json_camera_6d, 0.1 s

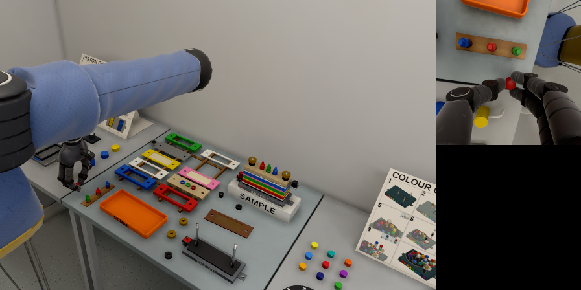R -511 138 1316, -11 85 51, -44 42 -79, 6, tips 0 -15 176, 15 13 178, -15 13 178. Base. Camera 948, 7 -82 -56
{"arm": {"position": [-0.511, 0.138, 1.316], "rotation": [0.892, 0.310, -0.329, -0.439, 0.425, -0.792], "gripper": 0.006, "thumb": [0.000, -0.015, 0.176], "index": [0.015, 0.013, 0.178], "middle": [-0.015, 0.013, 0.178]}, "base": [0.000, 0.000, 0.000]}

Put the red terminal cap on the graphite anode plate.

{"arm": {"position": [-0.509, 0.136, 1.312], "rotation": [0.892, 0.309, -0.329, -0.439, 0.425, -0.792], "gripper": 0.000, "thumb": [0.000, -0.011, 0.175], "index": [0.015, 0.010, 0.177], "middle": [-0.015, 0.010, 0.177]}, "base": [0.000, 0.000, 0.000]}
